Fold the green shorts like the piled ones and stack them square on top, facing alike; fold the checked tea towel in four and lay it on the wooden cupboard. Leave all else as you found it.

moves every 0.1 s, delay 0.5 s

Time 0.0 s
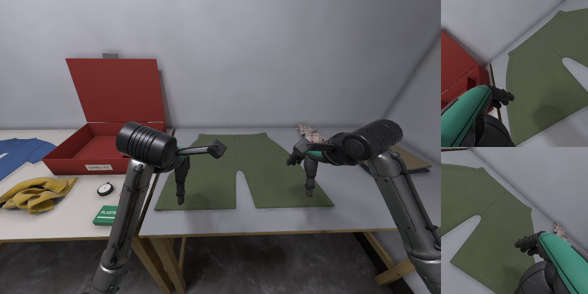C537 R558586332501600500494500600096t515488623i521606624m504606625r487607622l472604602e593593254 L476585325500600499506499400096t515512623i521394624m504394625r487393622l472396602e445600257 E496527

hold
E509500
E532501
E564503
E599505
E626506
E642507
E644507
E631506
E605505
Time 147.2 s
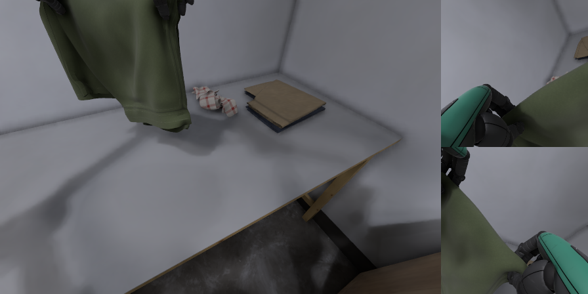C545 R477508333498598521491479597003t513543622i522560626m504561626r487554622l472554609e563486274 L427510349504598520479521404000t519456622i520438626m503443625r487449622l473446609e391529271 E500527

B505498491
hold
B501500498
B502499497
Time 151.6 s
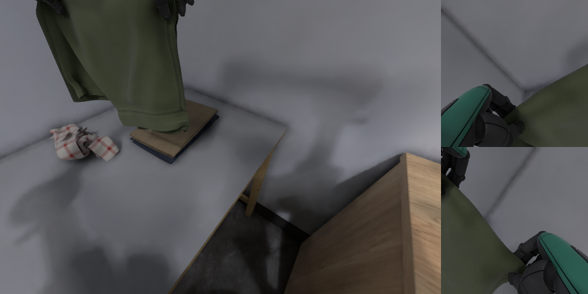C545 R477508333498598521491479597003t512542622i522559626m504561626r487554622l472553609e561486274 L427510349504598520479521404000t520456622i520438626m503444624r487449622l473446609e390529268 E500527

B505498492
B505498492
B504498492
B505497494
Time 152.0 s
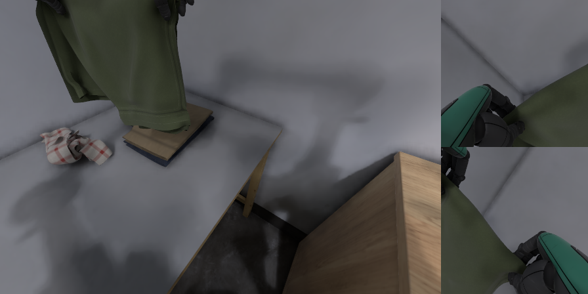C545 R477508333498598521491479597003t512542622i522559626m504561626r487554622l472553609e561486274 L427509349504598520479521404000t520456622i520438626m503444624r487449622l473446609e390529268 E500527

B505497495
B506497497
B506496499
hold
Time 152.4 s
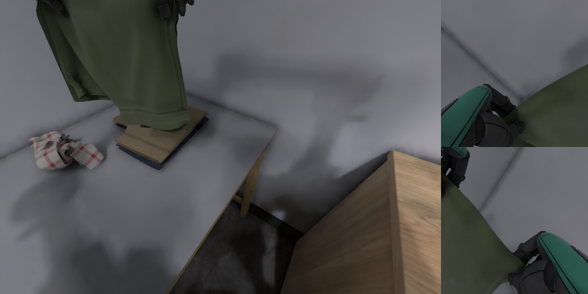C545 R477508333498598521491479597003t512542622i522559626m504561626r487554622l472553609e561486274 L427509349504598520479521404000t520456622i520438626m503444624r487449622l473446609e390529268 E500527

hold
hold
hold
hold
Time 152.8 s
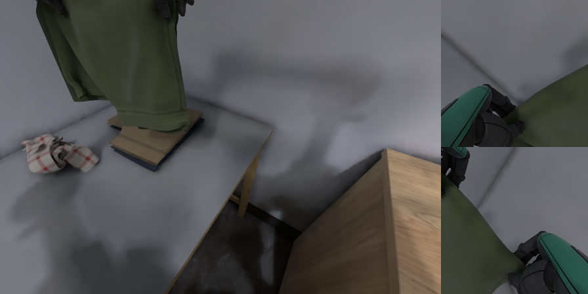C545 R477508333498598521491479597003t512542622i522559626m504561626r487554622l472553609e561486274 L427509349504598520479521404000t520456622i520438626m503444624r487449622l473446609e390529268 E500527

hold
hold
B500500500
hold
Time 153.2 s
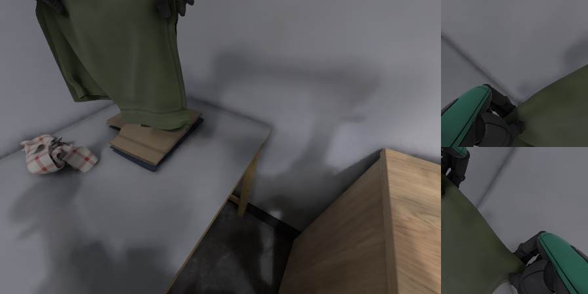C545 R477508333498598521491478597003t512542622i522559626m504561626r487554622l472553609e561486274 L427509349504598520479521404000t520456622i520438626m503444624r487449622l473446609e390529268 E500527

hold
hold
hold
hold
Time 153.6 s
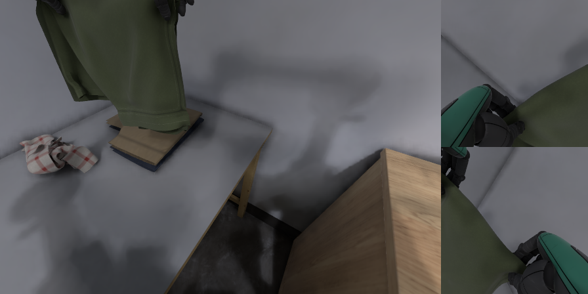C545 R477508333498598521491479597003t512542622i522559626m504561626r487554622l472553609e561486274 L427509349504598520479521404000t520456622i520438626m503444624r487449622l473446609e389529268 E500527

hold
hold
hold
hold
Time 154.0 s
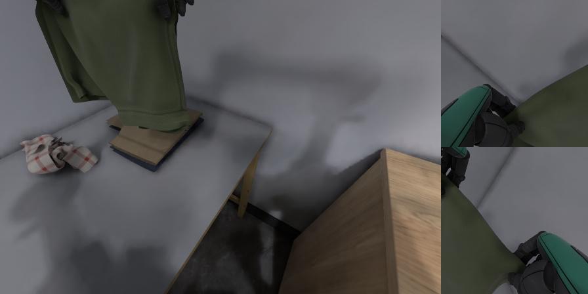C545 R477508333498598521491479597003t512542622i522559626m504561626r487554622l472553609e561486274 L427509349504598520479521404000t520456622i520438626m503444624r487449622l473446609e390529268 E500527

hold
hold
hold
hold
